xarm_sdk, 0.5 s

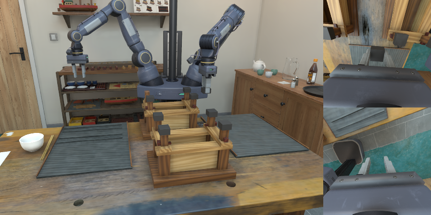R 248 -553 281, 0 0 -100, -1 -100 0, 40. L 491 155 267, 1 1 -100, -98 -20 -1, 37. Base. Camera 1590 -26 562, -94 -3 -34, -3 100 0
right.set_servo_cartesian([248.1, -553.1, 280.8, -179.9, -0.2, -0.4])
right.set_gripper_position(310)
left.set_servo_cartesian([491.1, 155.5, 266.7, -179.6, 0.2, -78.3])
left.set_gripper_position(286)
base.move(0.0, 0.0, 0.0)

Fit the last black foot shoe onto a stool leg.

right.set_servo_cartesian([248.3, -553.4, 280.6, -179.9, -0.2, -0.4])
left.set_servo_cartesian([424.7, 23.4, 279.8, -179.9, -0.2, -78.8])
left.set_gripper_position(209)
base.move(0.0, 0.1, 0.0)
